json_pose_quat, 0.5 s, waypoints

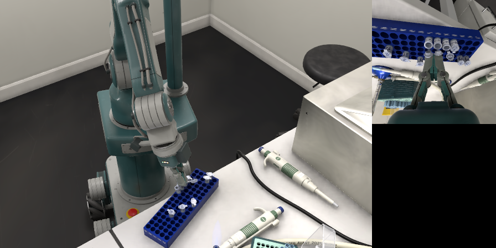R 444 46 67, 19 23 -95, -77 63 0, 0. Camera 1063 -104 820, -72 19 -67, 27 96 -1
{"arm": {"position": [0.444, 0.046, 0.067], "rotation": [0.136, -0.424, 0.893, 0.065], "gripper": 0.000}}

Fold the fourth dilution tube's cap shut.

{"arm": {"position": [0.439, 0.039, 0.057], "rotation": [0.138, -0.424, 0.893, 0.067], "gripper": 0.001}}
